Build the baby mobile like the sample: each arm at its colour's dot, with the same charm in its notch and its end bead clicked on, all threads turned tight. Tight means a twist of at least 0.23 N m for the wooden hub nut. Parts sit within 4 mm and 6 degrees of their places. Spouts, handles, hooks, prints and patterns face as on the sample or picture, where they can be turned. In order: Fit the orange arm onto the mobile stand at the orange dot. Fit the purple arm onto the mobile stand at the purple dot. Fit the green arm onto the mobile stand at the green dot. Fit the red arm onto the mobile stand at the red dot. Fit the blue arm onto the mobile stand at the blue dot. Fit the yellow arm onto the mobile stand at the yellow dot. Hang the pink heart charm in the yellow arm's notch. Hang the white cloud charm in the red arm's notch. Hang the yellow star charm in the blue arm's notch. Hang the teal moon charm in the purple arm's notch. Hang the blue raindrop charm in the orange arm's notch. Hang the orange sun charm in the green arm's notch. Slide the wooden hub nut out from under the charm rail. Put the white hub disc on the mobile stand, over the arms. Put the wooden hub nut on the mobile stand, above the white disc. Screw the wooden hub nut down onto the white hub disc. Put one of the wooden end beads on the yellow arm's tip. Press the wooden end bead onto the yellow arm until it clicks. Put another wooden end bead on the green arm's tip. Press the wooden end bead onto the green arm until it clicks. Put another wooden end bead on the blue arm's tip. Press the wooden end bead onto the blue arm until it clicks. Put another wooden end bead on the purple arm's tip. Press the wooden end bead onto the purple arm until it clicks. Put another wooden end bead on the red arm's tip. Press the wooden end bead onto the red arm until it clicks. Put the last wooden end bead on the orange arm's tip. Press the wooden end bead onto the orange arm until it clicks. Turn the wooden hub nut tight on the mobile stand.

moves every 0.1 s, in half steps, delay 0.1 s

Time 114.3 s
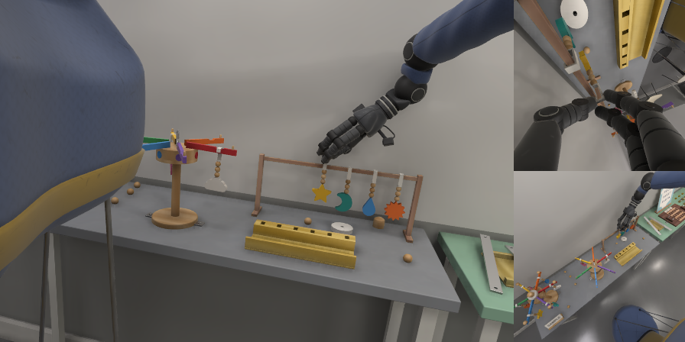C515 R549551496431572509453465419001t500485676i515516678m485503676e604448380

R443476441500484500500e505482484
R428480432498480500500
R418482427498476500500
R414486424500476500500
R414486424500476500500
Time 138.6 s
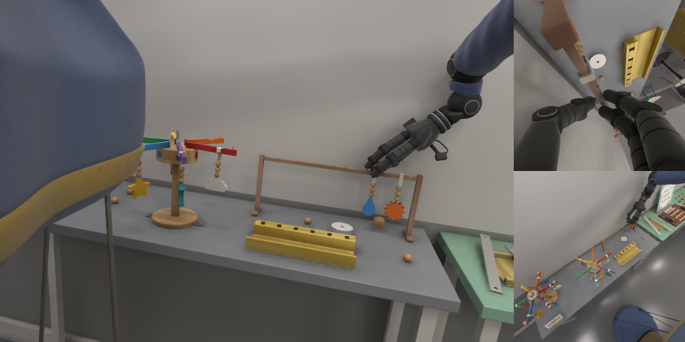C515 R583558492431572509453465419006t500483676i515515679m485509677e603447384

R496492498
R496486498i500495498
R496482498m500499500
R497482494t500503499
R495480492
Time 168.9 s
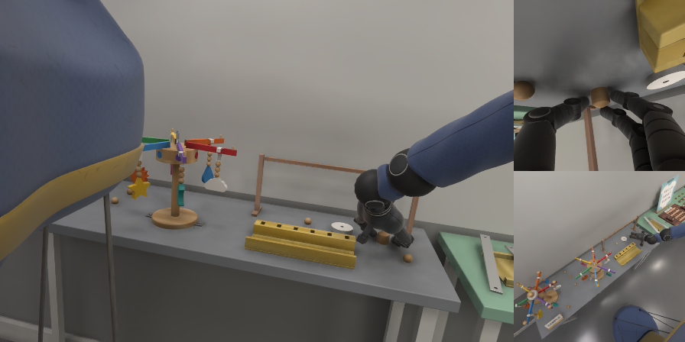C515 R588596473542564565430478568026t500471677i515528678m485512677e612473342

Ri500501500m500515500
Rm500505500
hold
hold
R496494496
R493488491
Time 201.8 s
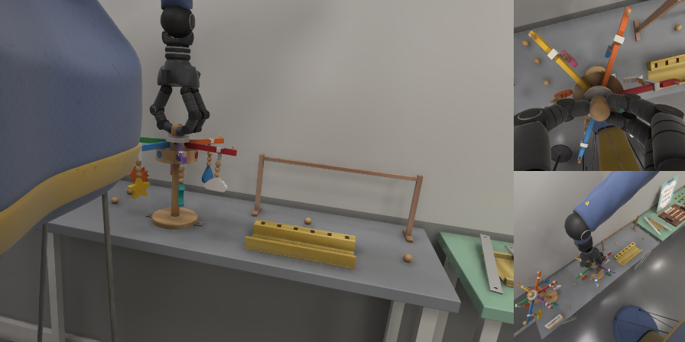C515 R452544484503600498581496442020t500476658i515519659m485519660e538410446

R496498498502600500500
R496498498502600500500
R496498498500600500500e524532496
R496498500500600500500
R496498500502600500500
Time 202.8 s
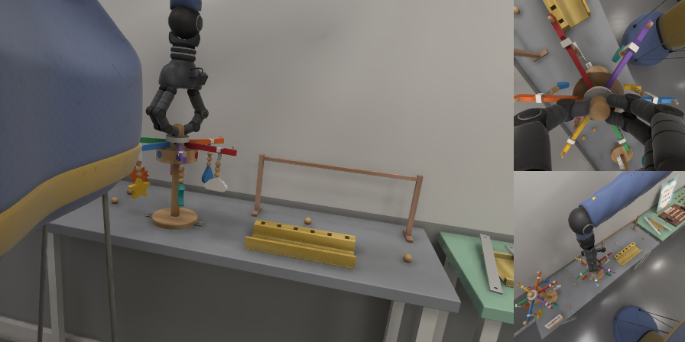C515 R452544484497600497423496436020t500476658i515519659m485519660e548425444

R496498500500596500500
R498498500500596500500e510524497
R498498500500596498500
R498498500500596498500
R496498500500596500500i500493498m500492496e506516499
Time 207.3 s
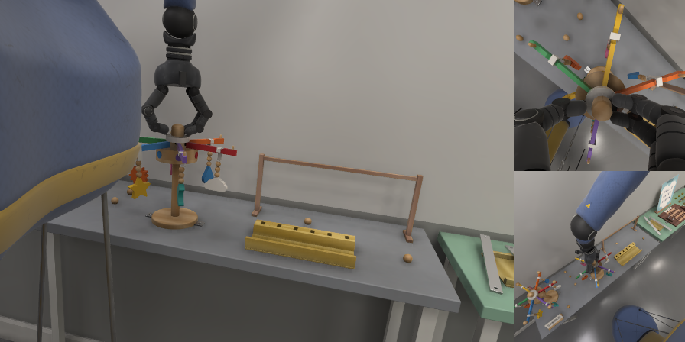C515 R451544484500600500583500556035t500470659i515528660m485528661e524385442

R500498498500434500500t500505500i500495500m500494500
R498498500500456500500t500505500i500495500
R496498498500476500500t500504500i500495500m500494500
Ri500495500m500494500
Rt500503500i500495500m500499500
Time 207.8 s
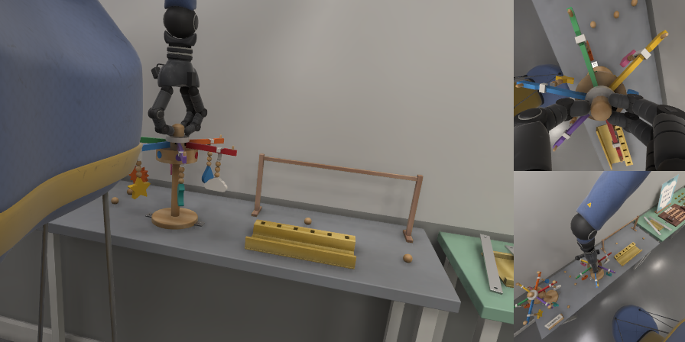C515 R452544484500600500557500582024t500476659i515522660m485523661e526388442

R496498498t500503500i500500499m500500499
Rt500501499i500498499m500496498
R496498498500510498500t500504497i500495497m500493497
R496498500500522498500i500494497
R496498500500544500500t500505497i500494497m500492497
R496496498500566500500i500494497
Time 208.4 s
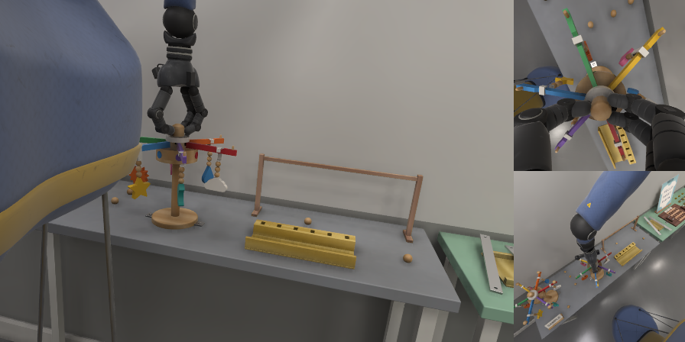C515 R452544484500600500563500578022t500477658i515521660m485522661e526389442

R494496499500586500500t500506497i500493497m500491497
R494498499500598500500
R494496499500602500500e526534504
R494496499500604500500
R496498500500604500500e524534504
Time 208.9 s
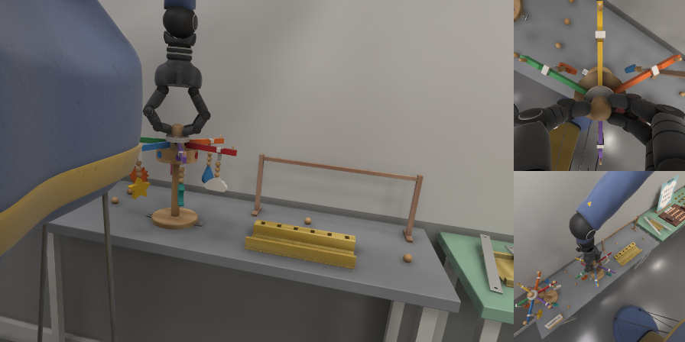C515 R452544484500600500599500513021t500477658i515520660m485522661e532396444

R496498500502604502500
R496498502502604500500
R496498502500606500500e520534504
R496498502500606500500
R496498502502604500500
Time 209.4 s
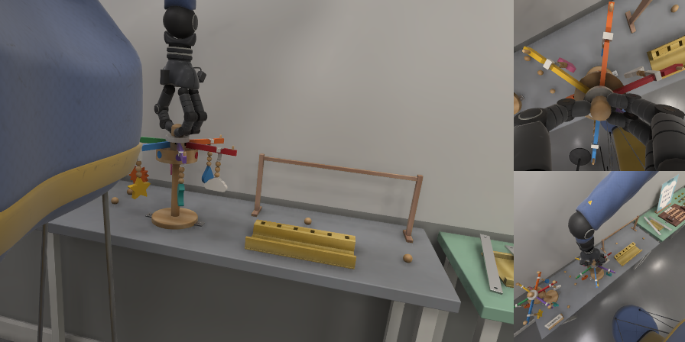C515 R452544485500600500561499421021t500477658i515520660m485522661e538406445

R498498500502602500500e522532500
R498498500502602502500
R498498500500602500500e518530500
R498498500500600500500
R498498500500600500500e516528499
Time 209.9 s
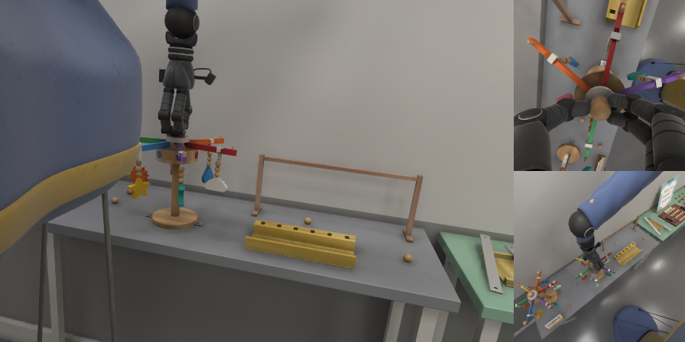C515 R452544485500600500483500401021t500477658i515520660m485521661e542412445

R500496500502600500500
R500498500502598498500
R500498498500598498500e512528501
R500498498500600500500
R498498498500600500500e512524499
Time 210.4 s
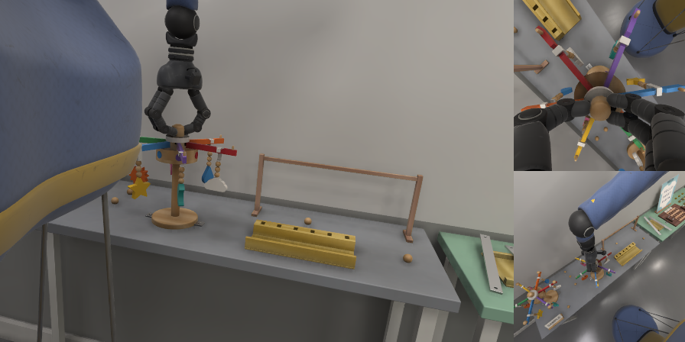C515 R453544484500600500412500452021t500477658i515520660m485521661e545419445

R500498498500600500500
R498498498500596498500e498502502
R498498496500588498500e494480499
R498498496500574498500t500504498i500496498m500495498e494480499
R498498496500552500500t500501500i500499500m500499500e494476497
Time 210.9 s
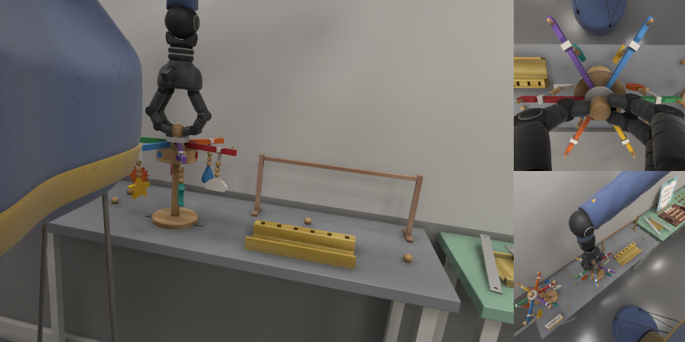C515 R452544484500600500407500536021t500477658i515520660m485521661e546420445

R500498498500532500500t500499500i500501500m500501500e492472497
Rt500497500i500503500m500503500
R498498498t500496500i500504500m500504500
Rt500494500i500507500m500506500
Rt500497500m500505499
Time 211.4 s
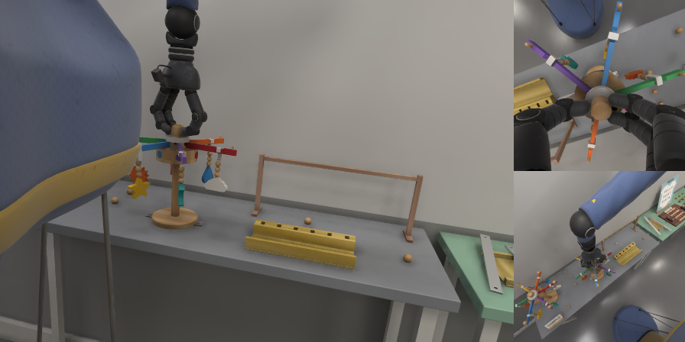C515 R453544484500600500420500560027t500474658i515523660m485524661e544416444

Rt500498500m500503499
hold
R496496498500496500500
R496496498500486500500i500500499
R498498500500468500500
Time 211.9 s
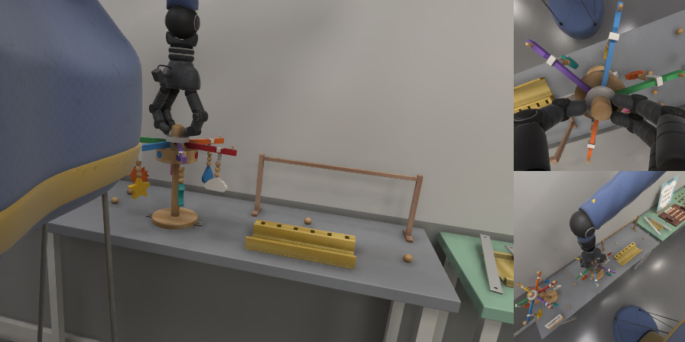C515 R453544484500600500419500559036t500470658i515529661m485529660e544416444

R498498500500446498500e494484499
R498498500500426498500
R498496500500412500500
R498498502500404500500e492478497
R500498502500402500500
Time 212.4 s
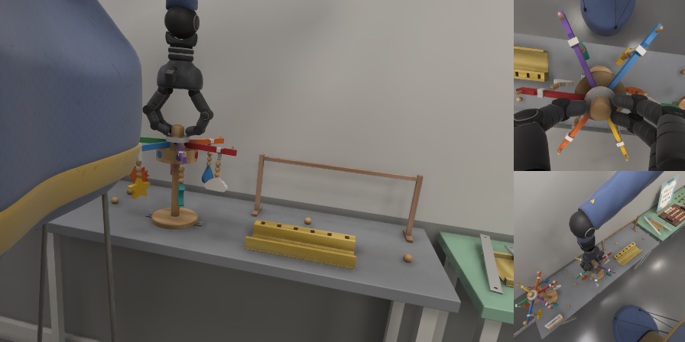C515 R453544484500600500400500501036t500470658i515528660m485529660e542410444

R496496502500402500500e486474499
R496496500500402498500
R494498499500402498500e482474500
R496498500500402500500
R496496500500400500500e484474499
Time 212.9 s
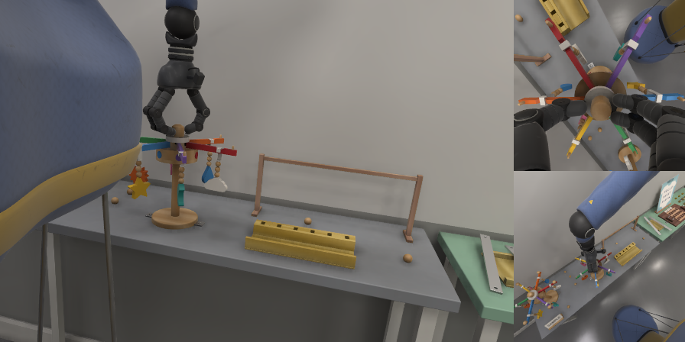C515 R453544485500600500431500428036t500470658i515528660m485529660e537404444

R496498500500398500500
R494498499500396500500e480470498
R494498497500398500500
R496496498502398500500
R494498497500398500500e478472498
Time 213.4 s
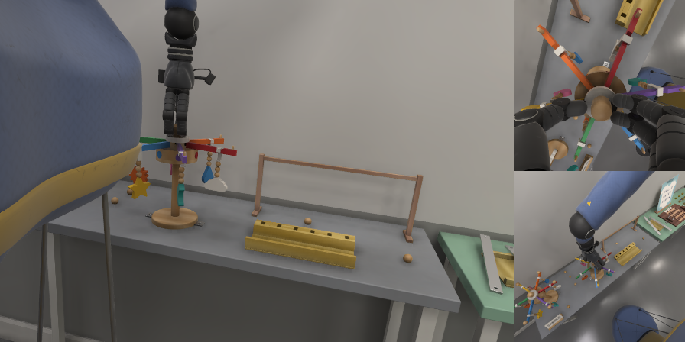C515 R452544485500600500517500401036t500470658i515528660m485529660e532396444

R496498498500398500500
R494496497500398500500
R496498496500396500500e476472496
R496496496502396500500
R498496496502398500500
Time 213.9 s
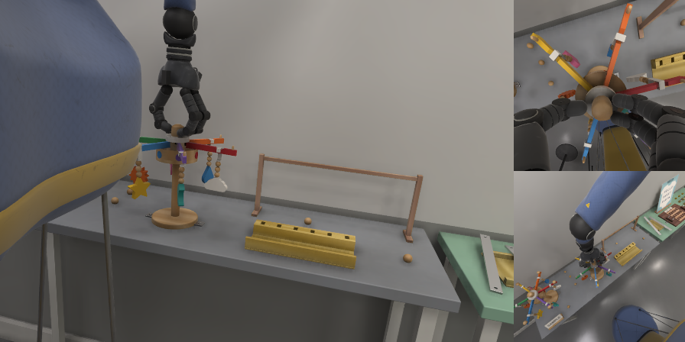C515 R451544485500600500593500464036t500470658i515528660m485529660e524386442

R498498496500398500500e472472498
R498498496500398498500
R496498496500400498500
R496498496500408500500e520518502
R498498498500418500500t500504500i500496500m500496500e560556507
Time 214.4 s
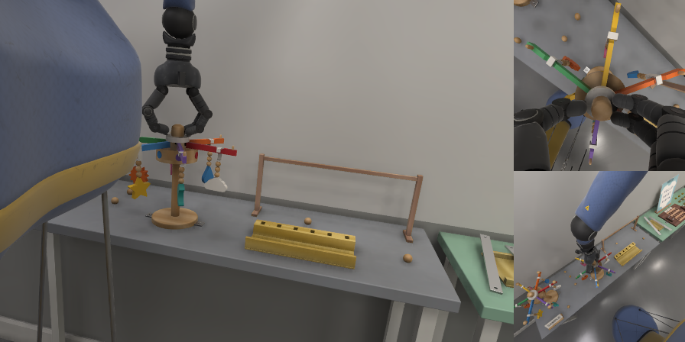C515 R451544484501600500585499553036t500470658i515528660m485529660e519381442

R504498498500440500500t500505500m500495500e550548506
R502498498500462500500i500496500m500495500
R496496498500482500500t500503500i500496500m500495500
Ri500496500m500495500
Rt500502500i500496500m500499500
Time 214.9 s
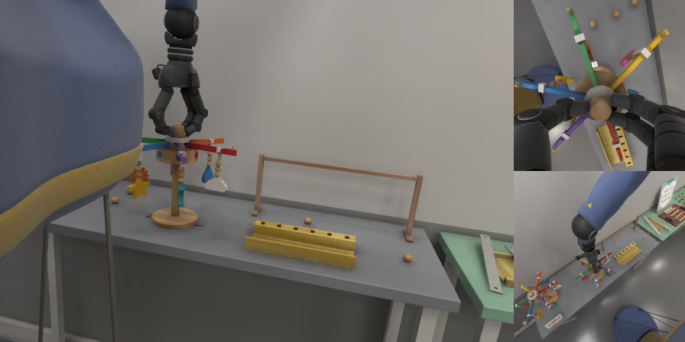C515 R452544484500600500557500582026t500475658i515524660m485523660e525386442

Rt500503500i500500501m500500499
R496498500500504500500t500504500i500501500
R496498500500512498500t500500499i500498499m500497498
R496498500500526498500t500502498i500495498m500494498
R496498500500548500500t500505496i500493497m500491497e526532506
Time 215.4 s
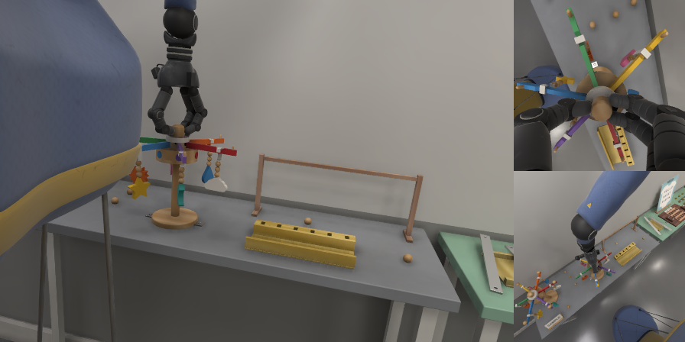C515 R452544484500600500560500580023t500477659i515523660m485524660e525387442

R496498500500570500500t500507497e549560508
R496498500500588500500t500507497i500494498m500491497
R496498500500598500500
R494498499500602500500
R494498499500602500500e524534504
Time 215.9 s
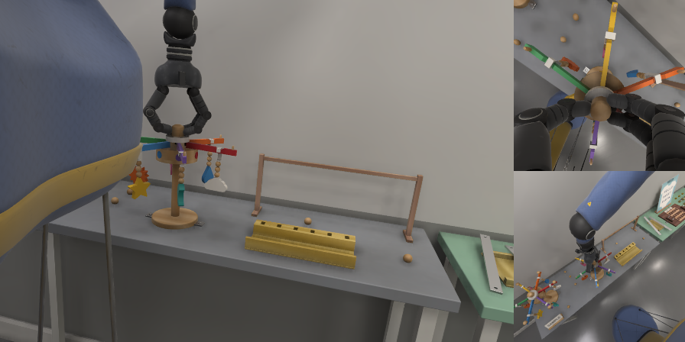C515 R452544484500600500598500517021t500478658i515520660m485523660e534399444

R496498500500602502500i500494497
R496498500500602502500
R496498500500604500500e522534502
R496498500500604500500
R496498500502602500500e518530502
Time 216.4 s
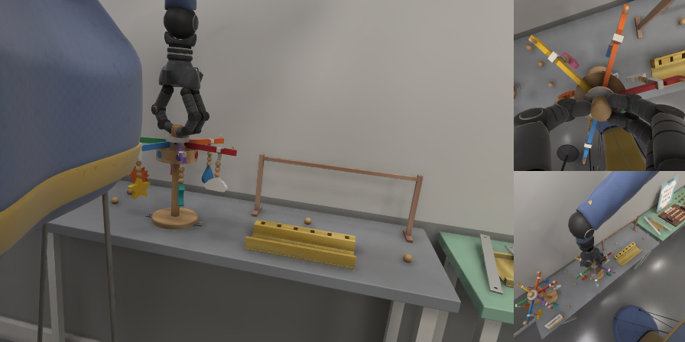C515 R452544485500600500578500438021t500478658i515520660m485522661e538406445

R498498500502602500500
R498498500500600500500
R498498500500596500500e510516499
R498498500502592500500e504504498
R498498500502594500500
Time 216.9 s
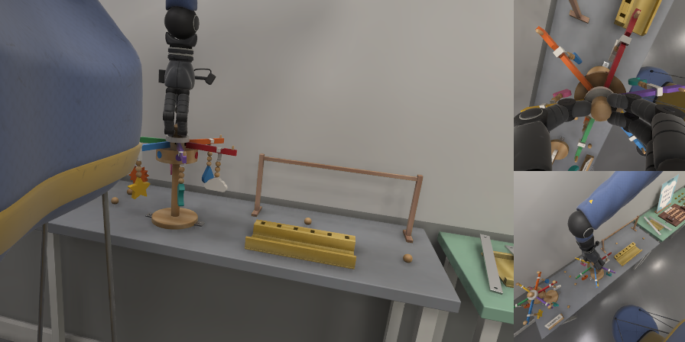C515 R452544485500600500490500401021t500478658i515520660m485522661e541412445

R498498500500596500500e516526499
R498498500500598500500
R498498498502598500500e514526499
R498498498502598500500
R498498498500598500500
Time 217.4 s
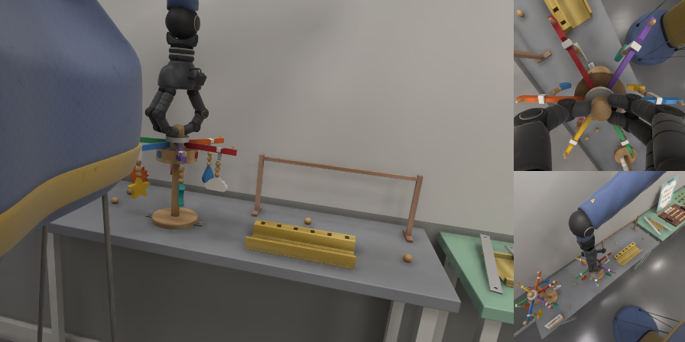C515 R453544485500600500417500445021t500478658i515520660m485522661e545418445

R498498498500598500500e508526501
R498498498500598498500
R498498498500596498500e498502502
R496498498500588500500e488466499
R498498498500574500500t500504498i500496499m500495498e488468499
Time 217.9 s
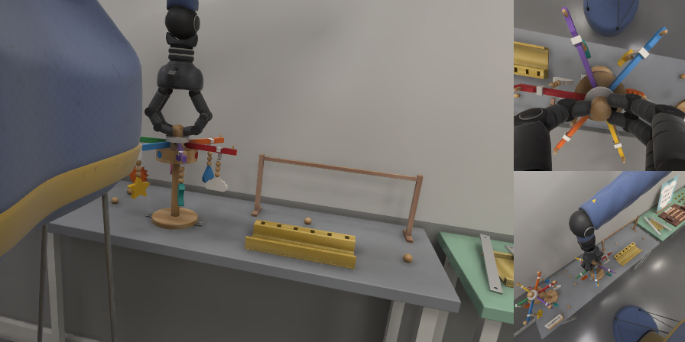C515 R453544484500600500404500529021t500478658i515520659m485522660e545419445

R498498498500554500500t500501500i500499500m500499500
R498498498500532500500t500499500i500501500m500501500
R498498498500514498500t500498500i500503500m500503500
Rt500496500i500504500m500504500
Rt500494501i500506500m500506500
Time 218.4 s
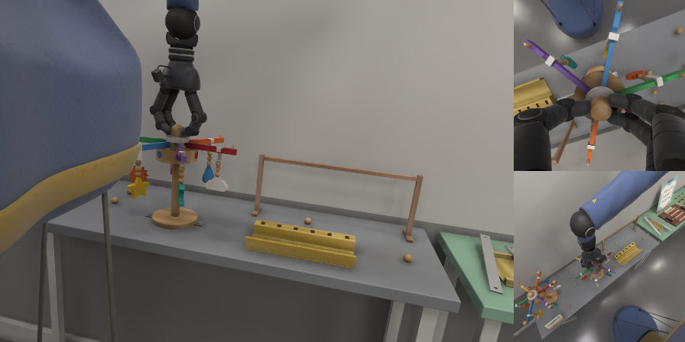C515 R453544484500600501420500560025t500476658i515522660m485524661e545418445

Rt500496500i500506500m500504500
Rt500497500i500504500
Rm500500499
R498498500500496500500
R498498500500484500500
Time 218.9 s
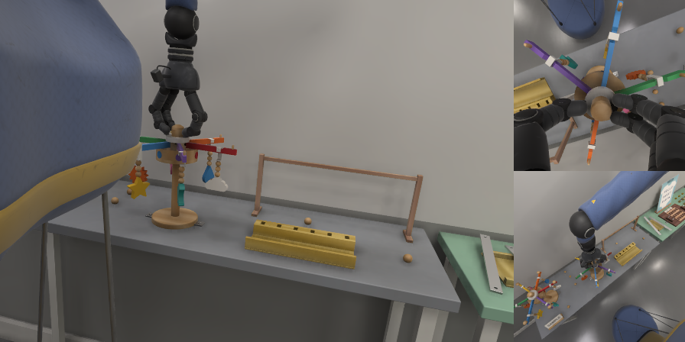C515 R453544484500600500420500560035t500471658i515528660m485528661e545418445

R498498500500468500500
R498496500500446500500e496486498
R498496500500426500500
R496496500500412500500e490478499
R498498500500404500500
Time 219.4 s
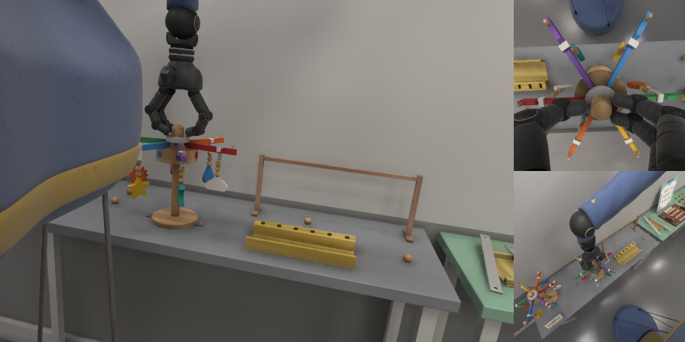C515 R453544484500600500403500526035t500470658i515528660m485528660e544415444

R498498502500402498500e488474499
R498498502500402498500
R496498500500402500500
R496496500500402500500e488476499
R496498500500400500500
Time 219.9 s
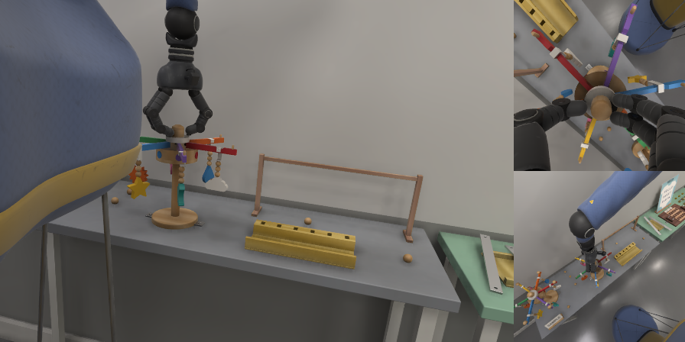C515 R453544485500600500419500442035t500470658i515528660m485528660e540409444

R494496499500398500500e480472500
R496498500500398500500
R496496500502398500500e478472498
R494498497500398500500
R494496497500398500500
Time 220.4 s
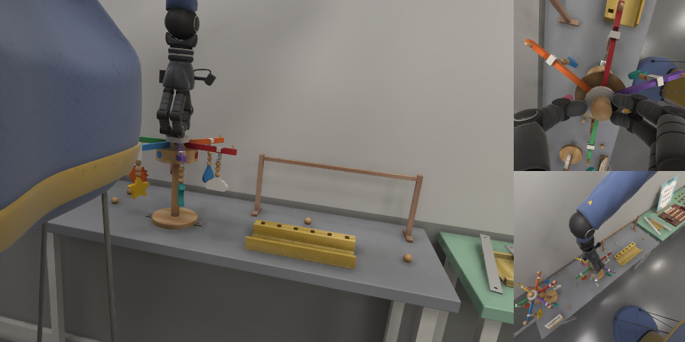C515 R452545485500600500498500400035t500470658i515528660m485528660e535401444

R494498497500398500500e480474498
R496498498502398500500
R496498496502398500500
R496496496500398498500e476472498
R496496496500396498500
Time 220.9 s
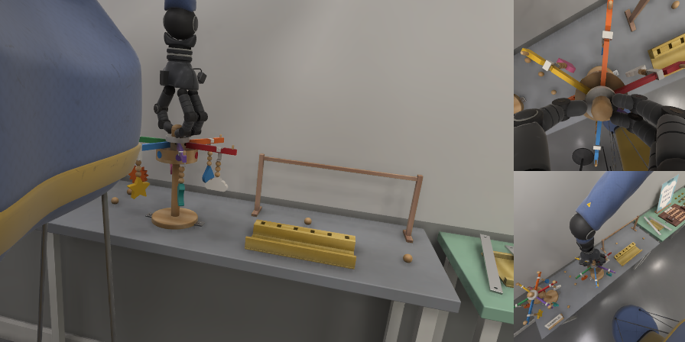C515 R452544485500600500585500447035t500470658i515528660m485528660e528391443

R496498496500396500500e472470498
R496498496500398500500
R498496498500398500500
R498498496500400500500
R498498496500408500500e516518501
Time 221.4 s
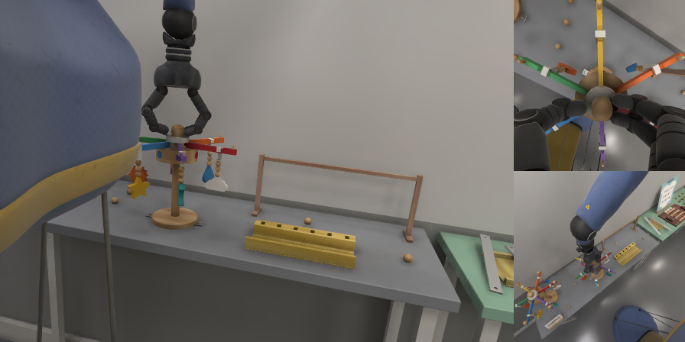C515 R451544484500600500596500529035t500470658i515528660m485528660e522384442

R500498496500420500500t500505500i500496500m500496500e540542505
R502498498500440500500t500506500i500495500m500495500
R500496500500462500500i500495500
R494498497500482500500t500503500i500495500m500495500
Rt500502500i500495500m500495500
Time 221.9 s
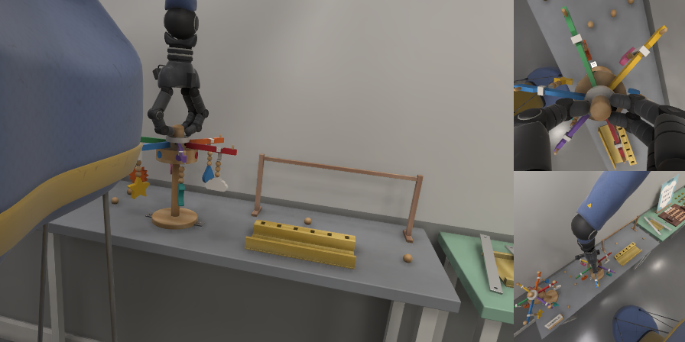C515 R452544484500600500559500580026t500475658i515524660m485524660e525387442

Rt500502500i500495500m500501500
Rt500503500i500501500
R496498498500502500500t500500499i500498499m500498499
R496498500500512498500t500503498i500496498m500494498
R496498500500526498500t500504497i500494497m500493498
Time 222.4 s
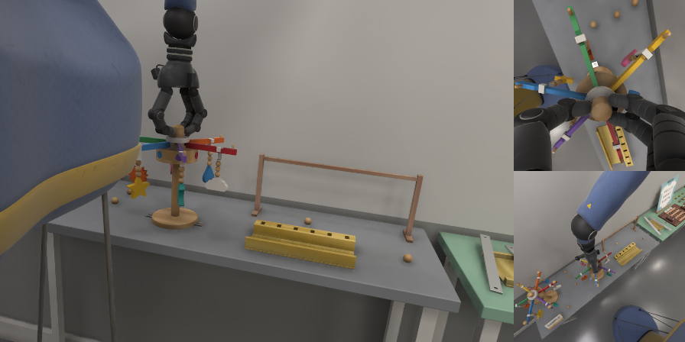C515 R452544484500600500559500581023t500477659i515522660m485523660e525387442

R496498500500548500500
R496496500500570500500t500505498m500494498
R496496500500588500500t500506497i500494497m500493497
R496496500500598500500
R496498500500602500500e526534504
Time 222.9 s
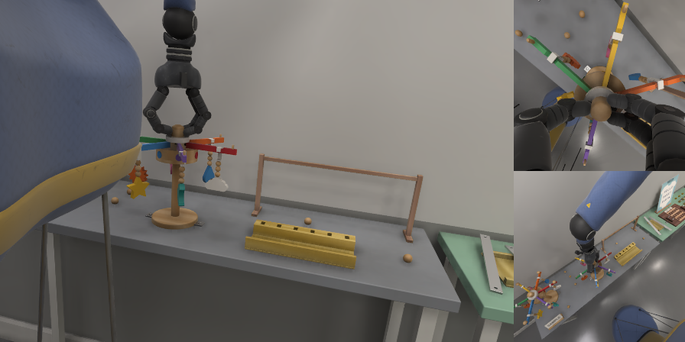C515 R452544484500600500593500536021t500478658i515520660m485522660e528392443

R496496500500604500500
R496496500502604500500
R496498500502602500500e524534504
R496496500500602502500
R496496500500604502500
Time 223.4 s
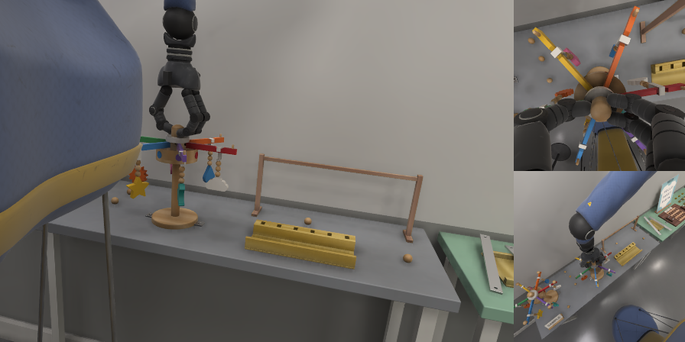C515 R452545485500600500578500438021t500478658i515520660m485522660e535402444

R498498500500604500500e520534502
R498498500500602500500
R496496500502602500500
R498496500502602500500e518532502
R498498500500602500500
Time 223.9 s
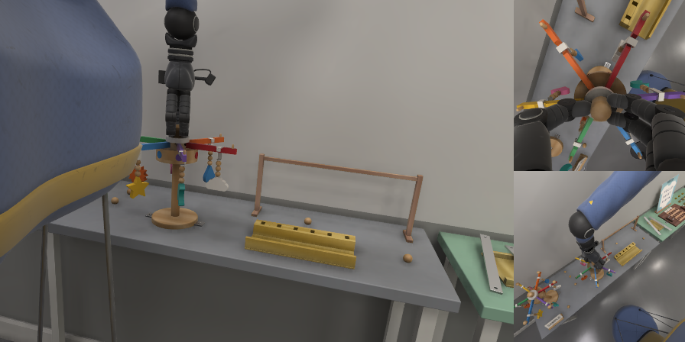C515 R452545485500600500505500400021t500478658i515520660m485522660e540409445

R498498500500600500500e516528501
R498496500502600500500
R498496500502600500500
R498496500500598500500e514528499
R498498498500598500500
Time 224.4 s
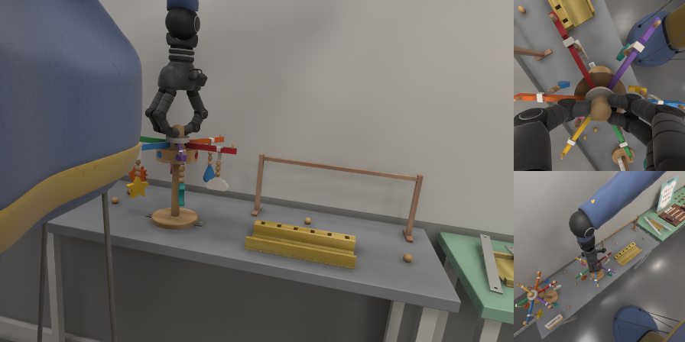C515 R453545485500600500424500435021t500478658i515520660m485522660e544416445

R498498498500598498500e510524501
R498496498500598498500
R498496498500600500500t500505497i500495498m500494498e510522499
R498496500502596500500t500506497i500494498e500494498
R498496500502586498500i500495498e494482499
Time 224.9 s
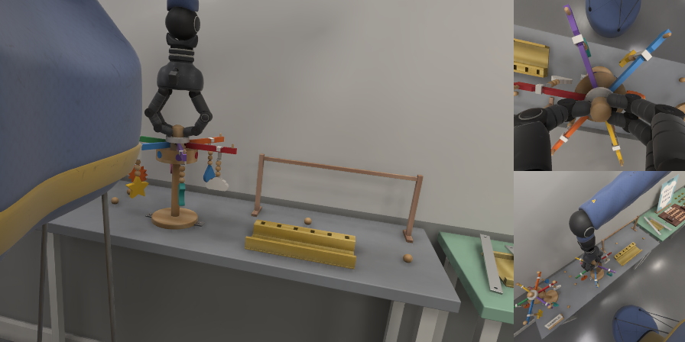C515 R453545484499600500402499518020t500478658i515520659m485522660e546422445

R498498500500568498500t500503499i500498499m500497499
R498498502500548500500t500499500i500501500m500499500e502508500
R500498502500528500500t500498500i500502500m500501500
R500498500t500497500i500503500m500503500
Rt500496500i500504500m500504500
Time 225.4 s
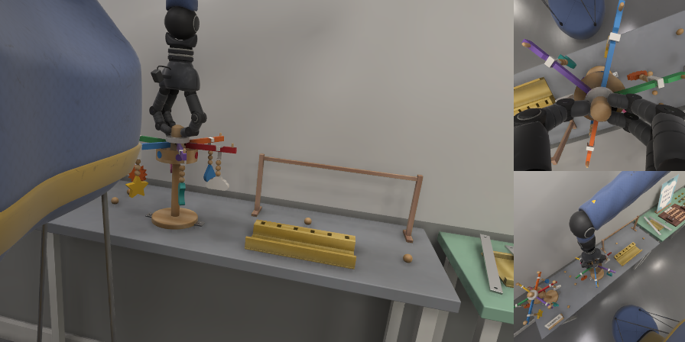C515 R452545484500600500420500560024t500475658i515522660m485523660e545420445

Rt500495500i500506500m500505500
Ri500507500
Ri500504500
Ri500501500
hold
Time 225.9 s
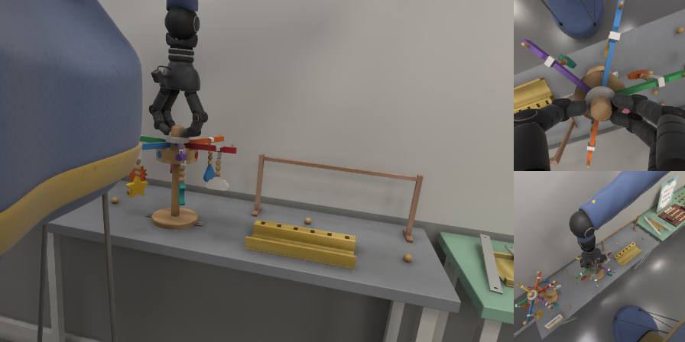C515 R453545484500600500420500560035t500470658i515529660m485528660e546420445

R498498500500492500500
R498498500500482500500
R498496500500462500500
R496496500500440500500e494486499
R496496500500422500500
